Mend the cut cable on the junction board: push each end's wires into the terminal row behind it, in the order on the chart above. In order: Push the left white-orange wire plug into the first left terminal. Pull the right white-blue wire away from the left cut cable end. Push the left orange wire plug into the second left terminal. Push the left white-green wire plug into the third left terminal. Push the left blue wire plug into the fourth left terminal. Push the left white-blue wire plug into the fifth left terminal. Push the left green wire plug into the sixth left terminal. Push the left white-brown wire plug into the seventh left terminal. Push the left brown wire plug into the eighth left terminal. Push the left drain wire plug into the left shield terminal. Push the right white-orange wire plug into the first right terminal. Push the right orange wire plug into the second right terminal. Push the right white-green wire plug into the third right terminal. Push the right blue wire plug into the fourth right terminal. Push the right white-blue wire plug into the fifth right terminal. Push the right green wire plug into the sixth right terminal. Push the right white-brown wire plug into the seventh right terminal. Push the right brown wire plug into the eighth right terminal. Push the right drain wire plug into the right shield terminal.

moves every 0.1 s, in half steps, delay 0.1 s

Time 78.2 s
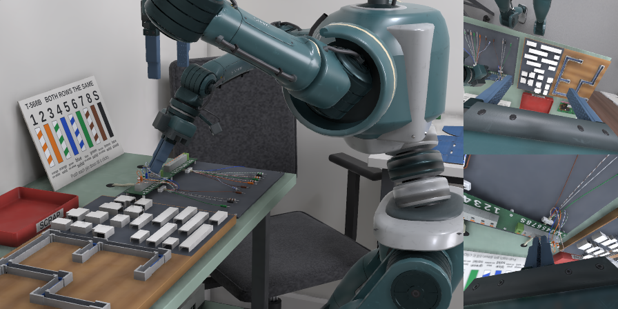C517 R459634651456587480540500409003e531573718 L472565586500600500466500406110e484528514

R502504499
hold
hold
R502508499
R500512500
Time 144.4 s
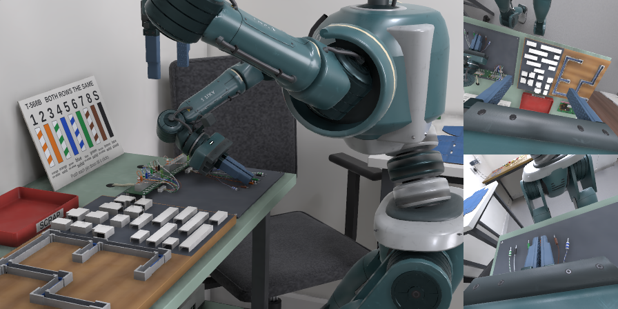C517 R513641658583547471461512409003e524581709 L472565586500600500466500406110e484528514

R489482510503486521500
R484476517504484527500
R481474525504482531500
R479476530502480532500
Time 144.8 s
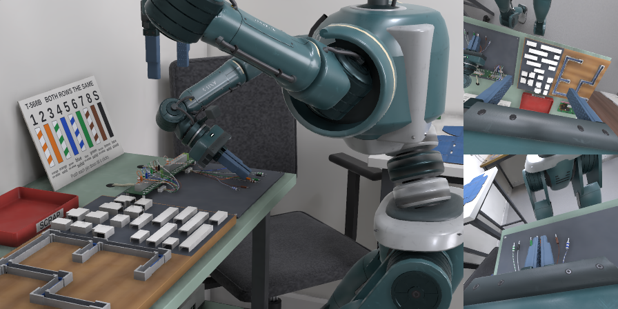C517 R511638660578559479467509406003e525576711 L472565586500600500466500406110e484528514

R477476531502480532500
R477476531502480532500
R477478531502480532500
R477480529502480532500e519460520
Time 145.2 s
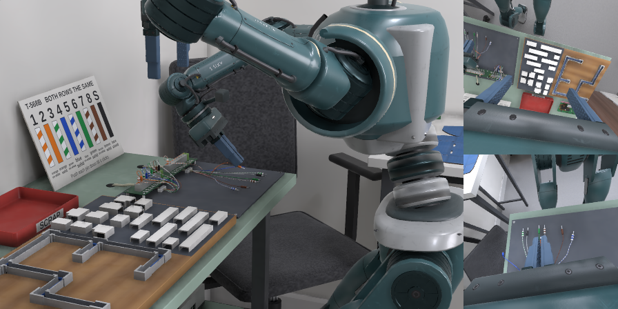C517 R506633666564576490479504402003e528568715 L472565586500600500466500406110e484528514

R476482528502482532500
R474486524500482531500
R472490520498482532500
R469494518496482533500
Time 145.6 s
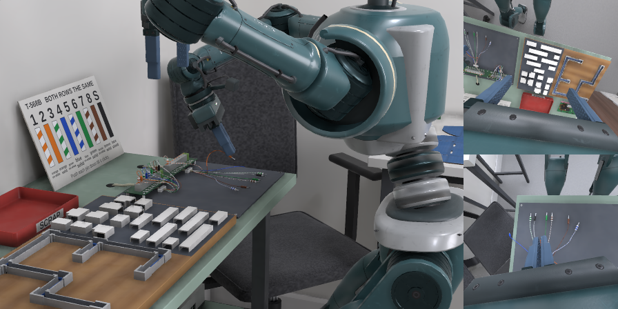C517 R501629672546589498492502400003e532562719 L472565586500600500466500406110e484528514

R468496516497482535500
R468496516497484535500
R468496516496484533500
R468496516495482531500
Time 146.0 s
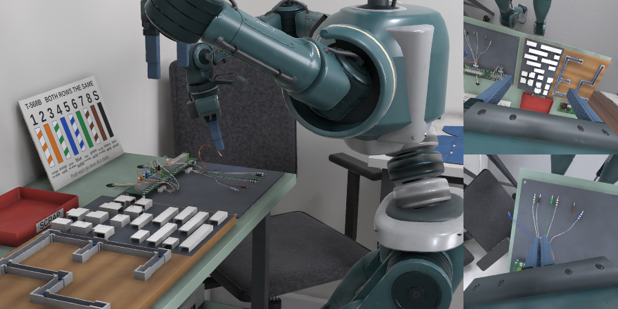C517 R494628675523597500505499400003e537560724 L472565586500600500466500406110e484528514

R468496516496482533500
R468496516496482533500
R467498514496482533500
R466500512496484533500
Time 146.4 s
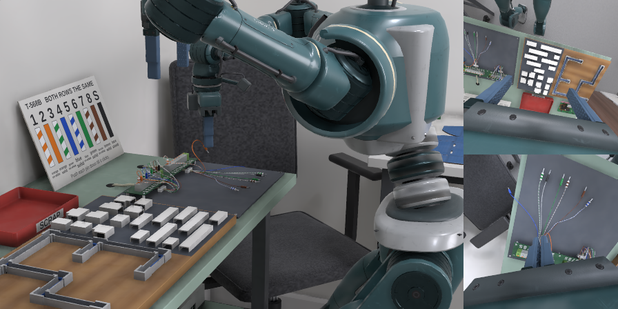C517 R488627678499600498518498402003e544560728 L472565586500600500466500406110e484528514

R462502505493484532500
R455506495492482533500
R450510489490480534500
R449514483489482532500
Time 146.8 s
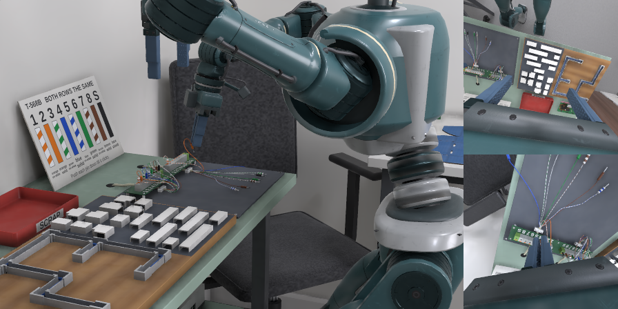C517 R480628679477597492530500405003e549562730 L472565586500600500466500406110e484528514

R455514484489484528500
R463510487491488522500
R474506493495492516500
R487504495497496508500
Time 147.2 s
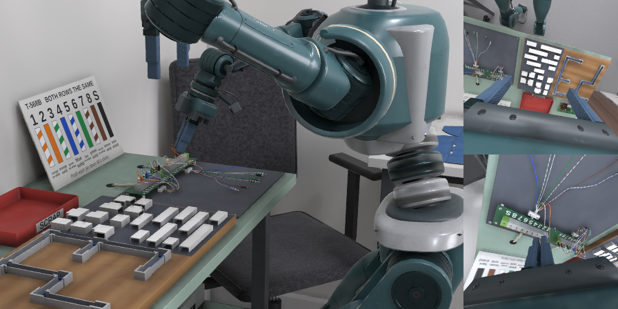C517 R470630676460590481541500409003e551567731 L472565586500600500466500406110e484528514

R494502496497498504500
hold
hold
hold
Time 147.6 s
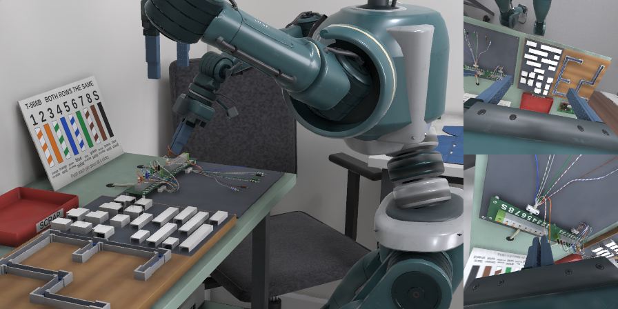C517 R468631675456587479543500410003e551568731 L472565586500600500466500406110e484528514

R500504500
R500508500
R502510499e497494499
R502510499e497494499
R500510500e500502500
